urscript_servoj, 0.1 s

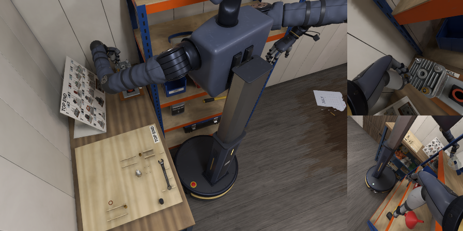R joints 72 143 -118 115 123 -70 -132, 17 -466 242, 0 0 -100, 13 99 0, 96, tips 15 -12 123, 21 106 124, 4 106 125, -13 107 122, -28 104 102. L joints 49 38 -48 64 80 -58 -41, 643 272 187, 0 1 -100, -66 75 1, 0, tips 17 -39 123, 24 -53 126, 5 -51 124, -11 -43 56, -21 -42 51. Torso joints 932. Base. Camera -430 560 1135, 47 -30 -83, -59 -81 -4
servoj([1.2587, 2.4927, -2.0577, 2.0126, 2.1554, -1.2168, -2.3006]) # right
rq_move(0) # right
set_thumb([0.015, -0.012, 0.123]) # right
set_index([0.021, 0.106, 0.124]) # right
set_middle([0.004, 0.106, 0.125]) # right
set_ring([-0.013, 0.107, 0.122]) # right
set_little([-0.028, 0.104, 0.102]) # right
servoj([0.8588, 0.6708, -0.8402, 1.1118, 1.3907, -1.0086, -0.7223]) # left
rq_move(255) # left
set_thumb([0.017, -0.039, 0.123]) # left
set_index([0.024, -0.053, 0.126]) # left
set_middle([0.005, -0.051, 0.124]) # left
set_ring([-0.011, -0.043, 0.056]) # left
set_little([-0.021, -0.042, 0.051]) # left
set_torso([0.932])
set_base([0.000, 0.000, 0.0000])

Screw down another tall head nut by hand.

servoj([1.2586, 2.4881, -2.0561, 2.0122, 2.1560, -1.2162, -2.2958]) # right
servoj([0.8923, 0.6310, -0.8338, 1.0133, 1.4614, -1.0743, -0.9116]) # left
set_thumb([0.017, -0.059, 0.115]) # left
set_index([0.020, -0.039, 0.120]) # left
set_middle([0.006, -0.046, 0.120]) # left
set_little([-0.021, -0.041, 0.052]) # left
